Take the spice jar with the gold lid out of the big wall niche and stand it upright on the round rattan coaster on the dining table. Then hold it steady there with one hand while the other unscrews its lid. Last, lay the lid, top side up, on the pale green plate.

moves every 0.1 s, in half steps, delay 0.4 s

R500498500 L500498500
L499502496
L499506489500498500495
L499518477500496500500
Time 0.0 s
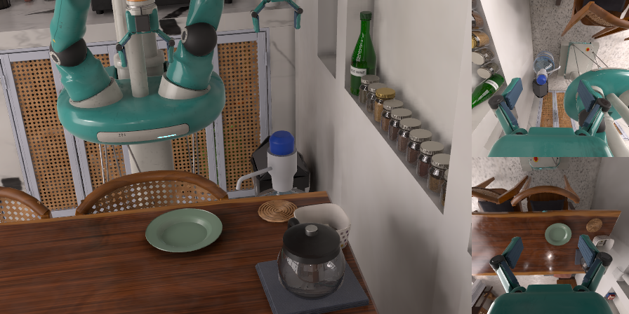C527 R442625616500600500599500514096e394584667 L521625672500600500401500486096e491567738

L497530462500494500490
L496544443500492500500
L495554425500488500494
L494564415500486500500
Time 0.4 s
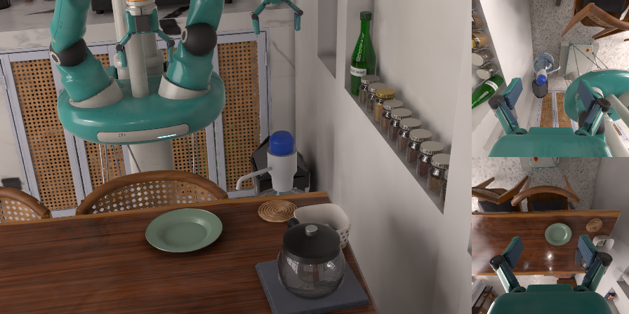C527 R442625616500600500599500514096e395585667 L521627670500600500401500485093e492567736

L494570408498486499492
L495572405498486499500
L495572405498484499492
L495572405498484499500
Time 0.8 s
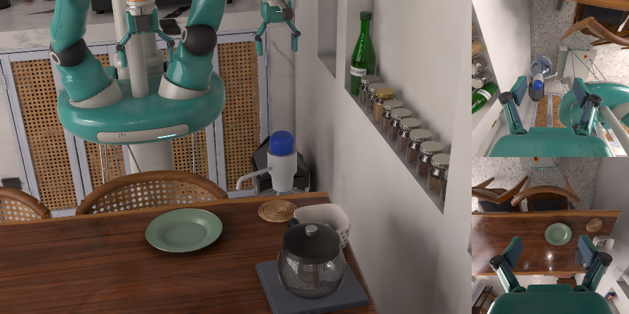C527 R442625616500600500599500514096e395585667 L520637657500600501402500478080e496568726

L495570405498484499492
L495570405498486499500
L493572404498486499492
L493572404498484499500
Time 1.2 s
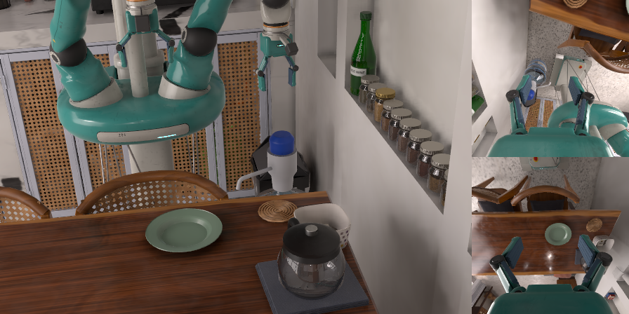C527 R442625616500600500599500514096e395585667 L519653637500600501405500468067e501574706

L495572405498484499494
L496572407496486499500
L495574411496486499500
L496576424498488499500
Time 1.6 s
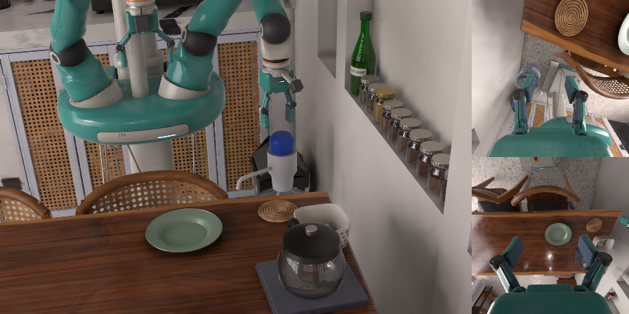C527 R442625616500600500599500514096e395585667 L517668617500600501409500458054e502586686

L495578440498492499500
L498570458498496499500
R499496504 L500558473498498499497
L500542485
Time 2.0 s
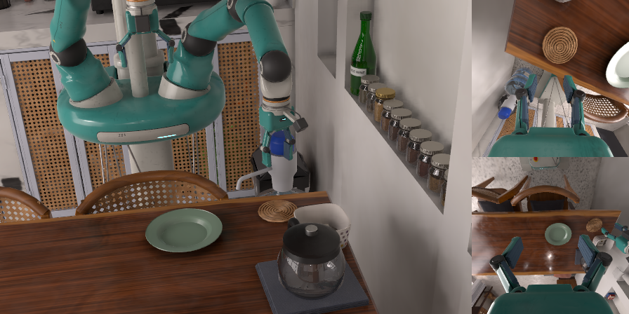C527 R442625616500600500599500514096e395585667 L516684597500600501414500448049e501605667

L500526492
L499512496
hold
L500500500
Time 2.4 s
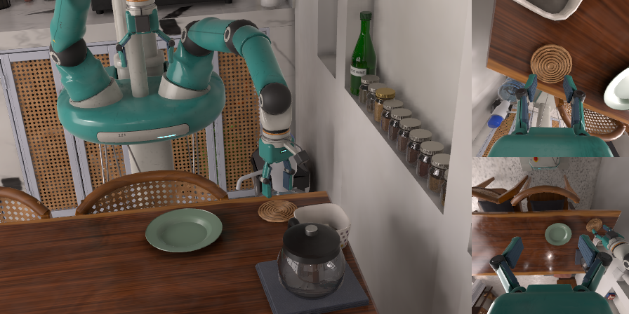C527 R442625616500600500599500514096e394584667 L515700589500600501416500446047e498626657

hold
hold
hold
hold
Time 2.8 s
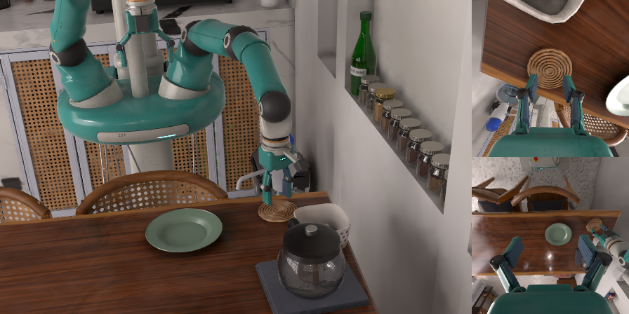C527 R442625616500600500599500514096e394584667 L515702588500600500416500446046e497628656

hold
L499494502
L499492502
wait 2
L499498502
L501504502
